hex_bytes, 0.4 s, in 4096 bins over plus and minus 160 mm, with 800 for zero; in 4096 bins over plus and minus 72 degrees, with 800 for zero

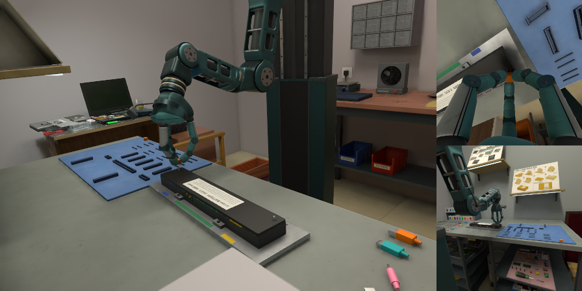R -120 239 715, 0 100 0, 42 0 91, 11, tips 0 -14 152, 12 7 152, -11 7 152. Base. Camera 1161, -2 29 96, 100 8 0

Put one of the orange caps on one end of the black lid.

7FD7FF8A7800800800FFF800800800800800800800800800800800800
